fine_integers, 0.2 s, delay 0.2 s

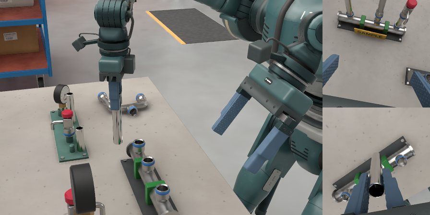R 534 -115 223, -1 -1 -100, -60 -80 1, 21. L 531 300 316, 57 -15 -80, -26 -97 0, 110. Base. Camera 954 764 669, -48 -77 -43, -85 52 1
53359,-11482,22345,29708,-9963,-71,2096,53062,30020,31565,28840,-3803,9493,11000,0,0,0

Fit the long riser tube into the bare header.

52291,-1479,21765,29870,-9360,-76,0,53054,30031,31536,28834,-3805,9495,11000,-8,0,0
